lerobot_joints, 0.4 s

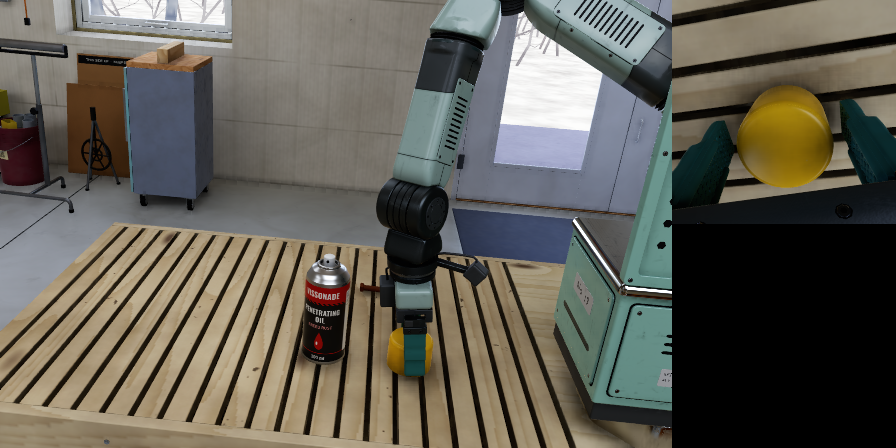R joints -63 57 24 120 -66 26 51, 52 330 29, 4 -12 -99, -100 -3 -4, 84. Camera -751 414 550, 92 5 -39, 8 -99 7
{"j1.pos": -62.9, "j2.pos": 56.9, "j3.pos": 24.1, "j4.pos": 120.4, "j5.pos": -65.5, "j6.pos": 26.2, "j7.pos": 50.6, "grip.pos": 90}

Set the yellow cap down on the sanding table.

{"j1.pos": -57.6, "j2.pos": 49.2, "j3.pos": 31.4, "j4.pos": 123.4, "j5.pos": -57.3, "j6.pos": 32.0, "j7.pos": 43.5, "grip.pos": 100}
